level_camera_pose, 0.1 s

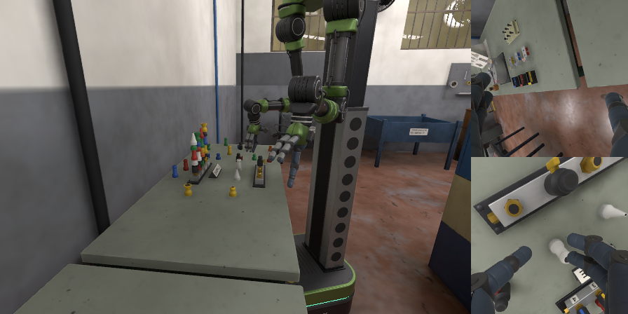R 88 347 1276, -15 95 -27, -46 -31 -83, 40, tips 0 -29 145, 12 28 147, -12 28 146. L 130 219 592, -41 70 -59, 40 72 57, 126, tips 0 75 145, 12 -74 147, -12 -74 147. Base. Camera 462, 0 29 96, 100 0 0
R522587569485595473454469417040t500500500i500500500m500500500 L533555398459570441540572557126t500500500i500500500m500500500 B500500500

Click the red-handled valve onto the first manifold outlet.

R519587572475595479428467439040m500501500
